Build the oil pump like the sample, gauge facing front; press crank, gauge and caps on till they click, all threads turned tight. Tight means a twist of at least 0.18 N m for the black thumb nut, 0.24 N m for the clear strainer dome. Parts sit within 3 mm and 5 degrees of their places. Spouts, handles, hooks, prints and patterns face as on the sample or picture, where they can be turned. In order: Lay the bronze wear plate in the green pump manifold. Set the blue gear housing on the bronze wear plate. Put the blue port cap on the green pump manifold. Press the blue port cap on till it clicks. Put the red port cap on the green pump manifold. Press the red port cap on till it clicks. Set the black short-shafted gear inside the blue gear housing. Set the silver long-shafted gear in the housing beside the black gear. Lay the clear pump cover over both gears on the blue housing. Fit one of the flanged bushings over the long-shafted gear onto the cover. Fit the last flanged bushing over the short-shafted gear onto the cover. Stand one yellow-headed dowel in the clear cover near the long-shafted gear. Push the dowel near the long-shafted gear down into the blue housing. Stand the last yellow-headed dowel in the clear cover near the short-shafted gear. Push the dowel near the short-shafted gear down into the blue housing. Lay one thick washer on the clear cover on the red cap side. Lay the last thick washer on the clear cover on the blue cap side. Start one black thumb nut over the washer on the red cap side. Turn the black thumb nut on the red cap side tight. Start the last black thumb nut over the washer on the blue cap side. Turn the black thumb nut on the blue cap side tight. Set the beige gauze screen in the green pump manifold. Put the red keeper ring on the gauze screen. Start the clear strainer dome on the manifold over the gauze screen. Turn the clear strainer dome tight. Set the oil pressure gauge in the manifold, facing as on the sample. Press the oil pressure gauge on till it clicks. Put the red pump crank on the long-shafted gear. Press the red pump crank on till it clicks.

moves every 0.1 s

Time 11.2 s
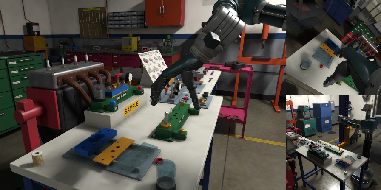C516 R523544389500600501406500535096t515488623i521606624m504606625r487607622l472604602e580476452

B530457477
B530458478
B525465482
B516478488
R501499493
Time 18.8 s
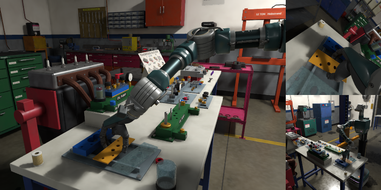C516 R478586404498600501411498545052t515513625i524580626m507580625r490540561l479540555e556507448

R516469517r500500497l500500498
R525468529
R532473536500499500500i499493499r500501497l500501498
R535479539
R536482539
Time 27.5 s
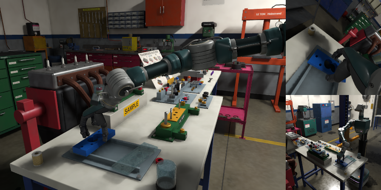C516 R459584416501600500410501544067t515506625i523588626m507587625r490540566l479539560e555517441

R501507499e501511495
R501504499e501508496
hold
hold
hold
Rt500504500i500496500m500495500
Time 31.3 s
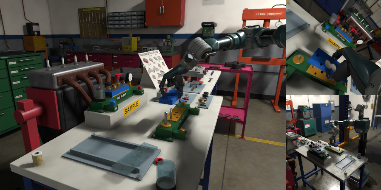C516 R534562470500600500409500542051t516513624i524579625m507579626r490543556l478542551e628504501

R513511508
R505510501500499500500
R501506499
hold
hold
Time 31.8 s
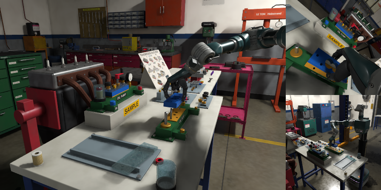C516 R537567472500600500409500541051t516513624i524579625m507579626r490543556l478542551e632505501

R501498498
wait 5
R500498498
hold
hold
hold
R501498497500500498500
R501499497500499497500
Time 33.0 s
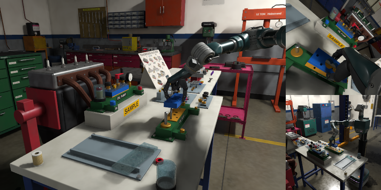C516 R537567472502600499409502541051t516513624i524579625m507579626r490543556l478542551e631505501

R500500497
R500501498
R501502499
R501502499t500521497i500490499m499488497
R501504499
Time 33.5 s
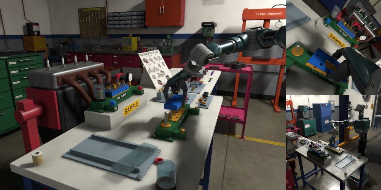C516 R537569472503600499408503540051t516513624i524579626m506579626r490543556l478542551e631505501

R500506498
R500509498
R500511498
R501513498
R501513498
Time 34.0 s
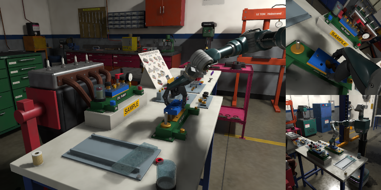C516 R537575472503600499408503540051t516513624i524579626m506579626r490543556l478542551e630508501

R501512498
R501511498
R501507498
R500504498
hold
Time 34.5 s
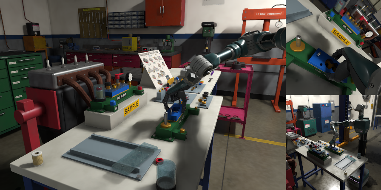C516 R537580472503600500408503540051t516512624i524579626m506578626r490543556l478542551e629510501

hold
R501499499t501517498i499493499m500491498
Rt500506500i500498500m500497500
Rt500499500i500501500m500501500
Rt500499500i500501500
R501498498t500499500i500502500m500502500
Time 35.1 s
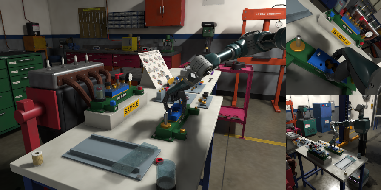C516 R537580472503600500408503540055t516510625i524580626m506580626r490543556l478542551e629510501

R500496498t500498500i500502500m500502500
R500490499t500495500i500506500m500507500r500499501l500499501
R501484501r500499502
R505481512t499499500m500504500r500498506l501498505
R509483525r500499504l501499504
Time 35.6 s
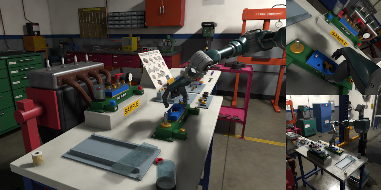C516 R538575473503600500408503540066t516506625i524586626m506587626r490542558l478541552e631508501

R513490541r500497505l501499506
R516499549500501501500r500498503
R517503554r500499503l500499504
R518504554l500500502
R517503553501500501500r500501502
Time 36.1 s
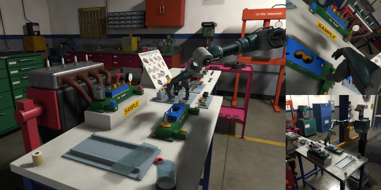C516 R545573499502600499409502541064t515507625i524586626m506587626r490539564l478539559e647505501

R517503553
R517503553
R517503552500501501500r500500501
R516504548
R514505541
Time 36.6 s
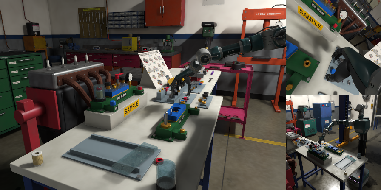C516 R554576527501600499409501542064t515507625i524586626m506587626r490540566l478539560e653504499

R509507528e497499501
R505509515501500501500e496500501
R502508505e497500501
R502505500
R500501498
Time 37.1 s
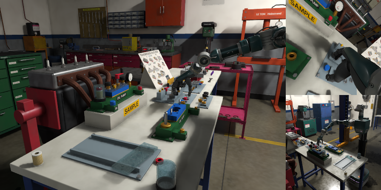C516 R556580535500600500409500541064t515507625i524586626m506586626r490540566l478539560e652504500

hold
hold
hold
Rt500502500i500498500m500497500
Rt500507500i500493500m500491500
Rt500511500i500489500m500488500
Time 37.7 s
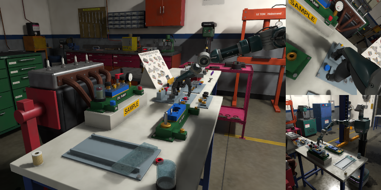C516 R556580535500600500409500542059t515509625i524584626m506583626r490540566l478539560e652504500

Rt500511500i500489500m500488500
Rt500510500i500495500m500494500
Rt500503500i500494500m500496500
Rt500503500
Rt500502499i500496499m500497499
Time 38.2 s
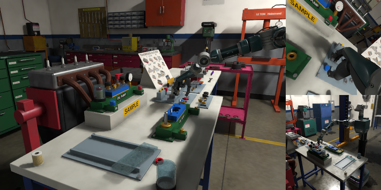C516 R556580535500600500409500542035t515521625i524571626m506571626r490540566l478539560e652504500

R501500499t500502500i500499500m500499500
R501505499t500501500
R501511498m500501500
R501517498
R501519498
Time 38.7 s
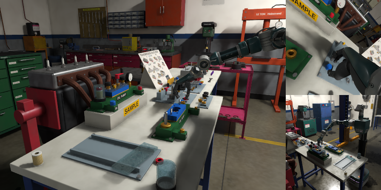C516 R556585535500600500409500542033t515523625i524571626m506571625r490540566l478539560e651505500

R501516498
R501511498
R501507498500500500500
hold
R500501499
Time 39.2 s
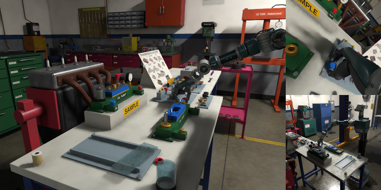C516 R557590535500600500409500541033t515523625i524571626m506570625r490540566l478539560e649507500

hold
hold
Rm500501500
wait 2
Rt500506500i500494500m500496500
hold
R500500498t500506500i500493500m500495500
Rt500505500i500493500m500495500
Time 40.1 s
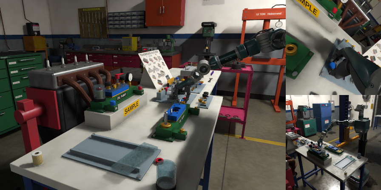C516 R556591535500600500409500541022t515528625i524565626m506566625r490540566l478539560e649507500

Rt500505499i500493499m500495500
R501499498t500500499i500498499m500495500
Rt500505499i499497499m500499500
Rt501510498i499496499m500498499r500501498l501500498
Rt501513497i499495499m500498498r500500497
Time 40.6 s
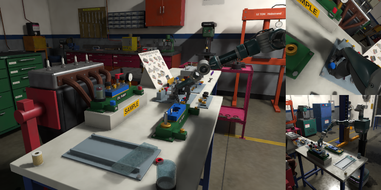C516 R557591535500600500409500541019t515529625i524561626m507563626r490540566l479539559e649507500

Rt501510497l501500497
R500495498t501509498r500500497
R500487498500501500500i499494498m499496498r500500497l500500498
R500473498500504500500r500500497l500500498
R500459498500508500500r500500497l500500498
